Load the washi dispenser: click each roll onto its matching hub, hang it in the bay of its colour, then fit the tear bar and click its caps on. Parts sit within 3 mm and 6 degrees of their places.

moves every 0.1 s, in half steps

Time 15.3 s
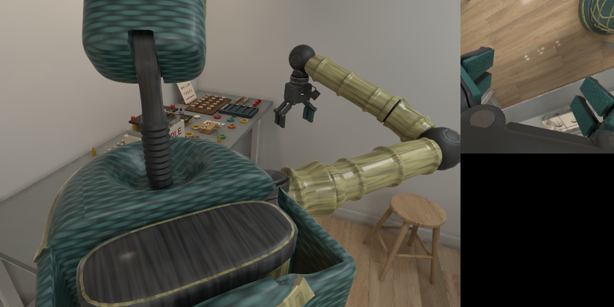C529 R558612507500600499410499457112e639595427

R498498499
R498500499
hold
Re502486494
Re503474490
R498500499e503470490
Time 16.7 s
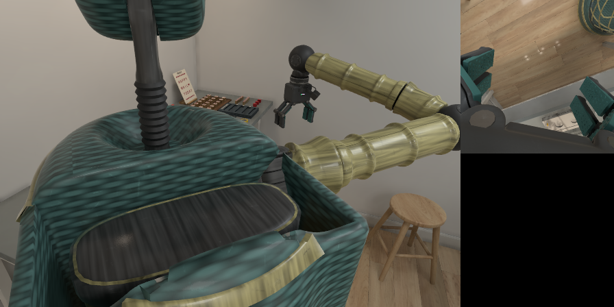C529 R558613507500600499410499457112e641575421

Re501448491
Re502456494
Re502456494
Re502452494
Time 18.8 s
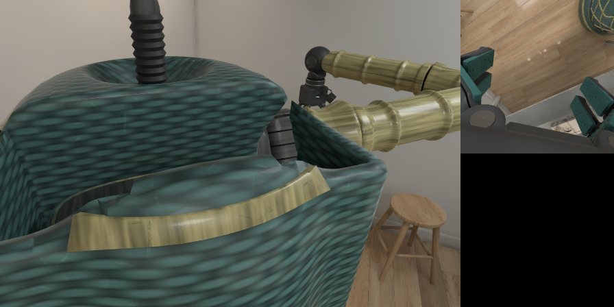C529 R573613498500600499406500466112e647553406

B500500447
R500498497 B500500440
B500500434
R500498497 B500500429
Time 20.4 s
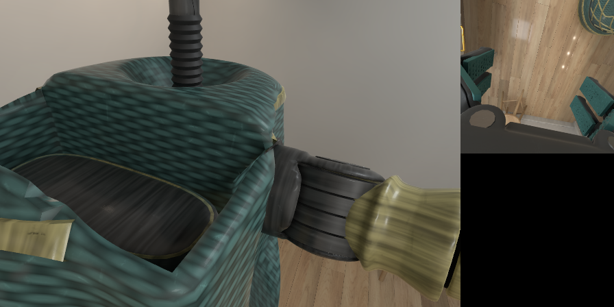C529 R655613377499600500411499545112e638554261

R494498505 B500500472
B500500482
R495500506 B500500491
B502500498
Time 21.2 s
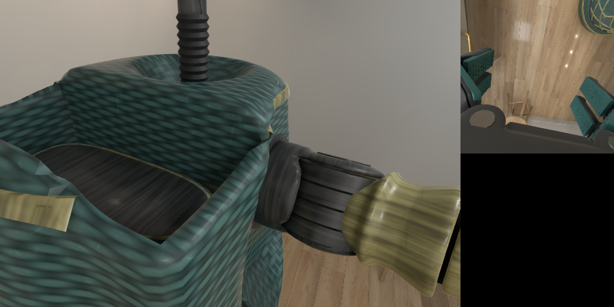C529 R659612377499600500413500549112e637554257

B535500500
B542500500
B548500500
B552500500
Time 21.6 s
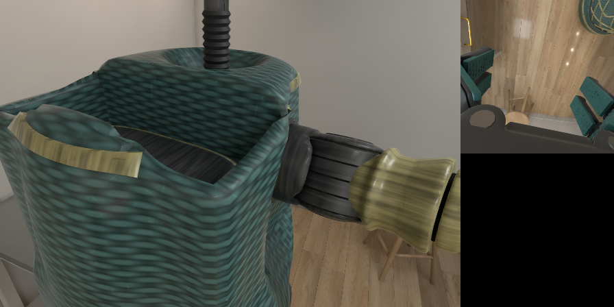C529 R670613393499600500413499549112e645553272

B557500501
B561500501
B564500500
B567500500
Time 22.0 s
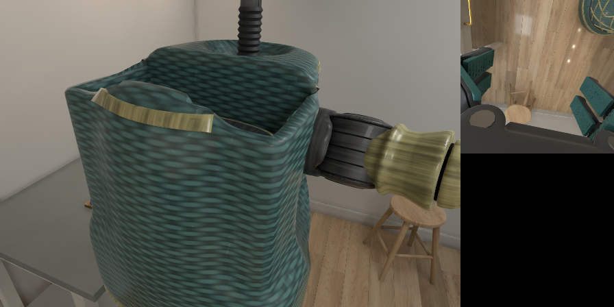C529 R683613417499600500413499549112e658554295

B570500501
B571500501
B572500501
B572500501
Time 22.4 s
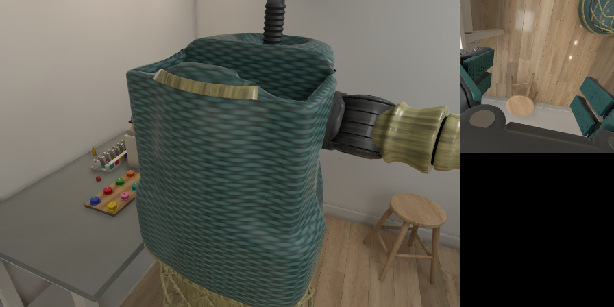C529 R698612445499600500413500549112e674554323

B571500500
B569500500
R501500498 B567500501
B565500501
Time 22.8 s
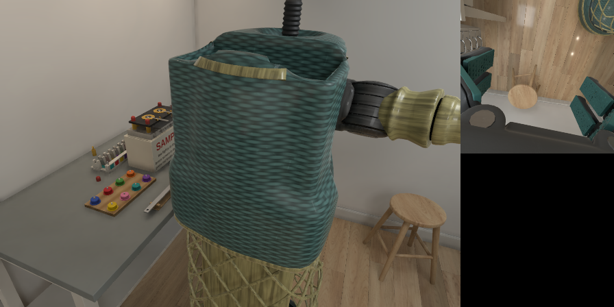C529 R714613471499600500413499549112e689553349

B562500500
B558500500
B553500501
B548500501
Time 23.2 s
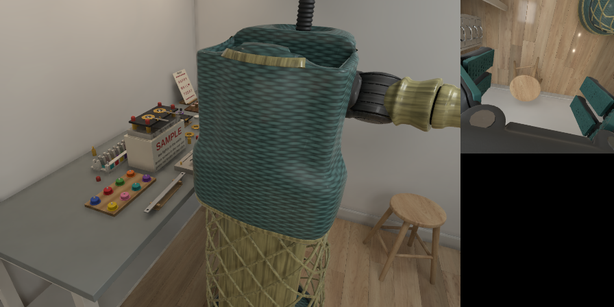C529 R726613493499600500413499549112e702554372

B542500500
B536500500
B529500500
B523500500
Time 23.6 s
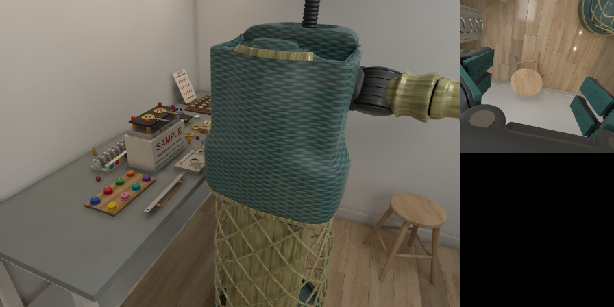C529 R733613506499600499413499549112e710554386

B517500500
B510500500
B503500501
B500500505
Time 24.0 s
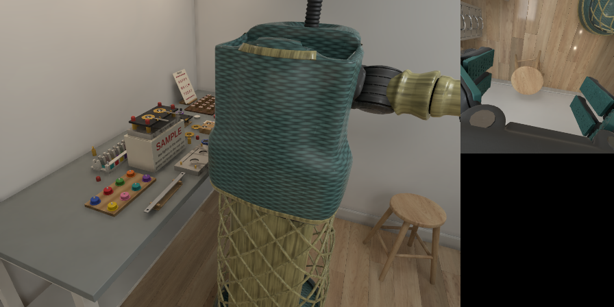C529 R735613510499600500412499548112e712554391

B499500511
B499500517
B500500524
R498500503 B500500531
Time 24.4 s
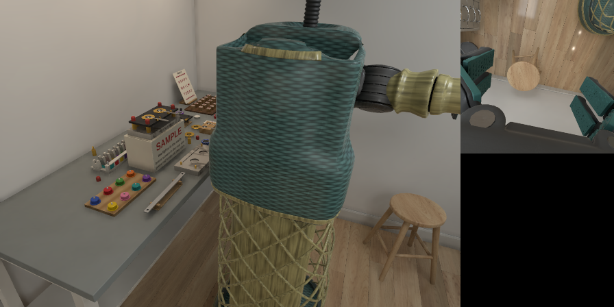C529 R732613520499600500410499543112e716553399

B499500537
R498498503 B500500543
B500500548
B500500553
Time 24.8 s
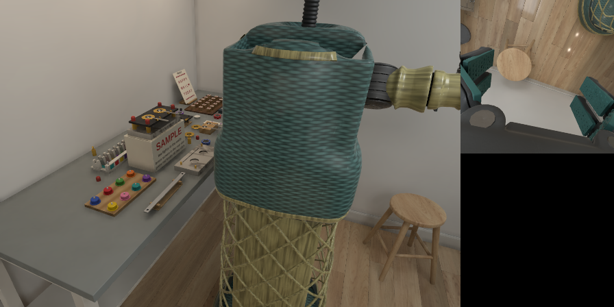C529 R725613545499600500405499530112e726554421

B500500559
B500500563
B500500567
B500500571
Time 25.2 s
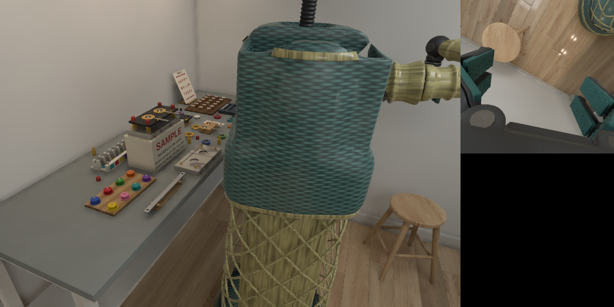C529 R710613577499600499401499511112e734554455

R493498502 B500500574
R493498502 B500500577
B500500580
B500500582
